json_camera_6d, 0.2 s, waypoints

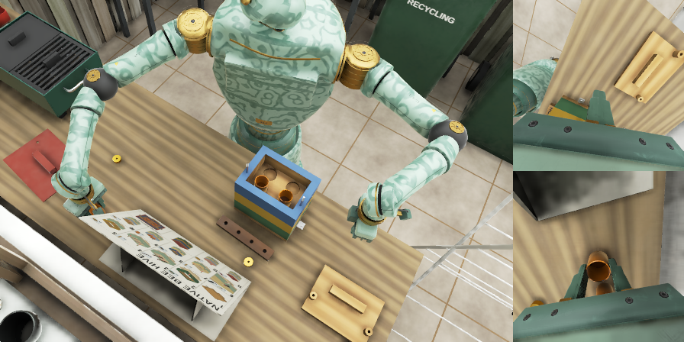R -495 120 1184, -7 46 88, -54 73 -42, 38. L 273 162 1059, -7 47 88, -27 84 -47, 0. Base. Camera 1175, 7 -46 -88
{"right": {"position": [-0.495, 0.120, 1.184], "rotation": [0.841, 0.502, -0.201, -0.537, 0.730, -0.423], "gripper": 0.038}, "left": {"position": [0.273, 0.162, 1.059], "rotation": [0.960, 0.270, -0.070, -0.271, 0.843, -0.465], "gripper": 0.000}, "base": [0.000, 0.000, 0.000]}

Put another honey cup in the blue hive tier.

{"right": {"position": [-0.491, 0.113, 1.170], "rotation": [0.846, 0.496, -0.197, -0.530, 0.735, -0.424], "gripper": 0.037}, "left": {"position": [0.273, 0.162, 1.059], "rotation": [0.960, 0.270, -0.070, -0.271, 0.843, -0.465], "gripper": 0.000}, "base": [0.000, 0.000, 0.000]}
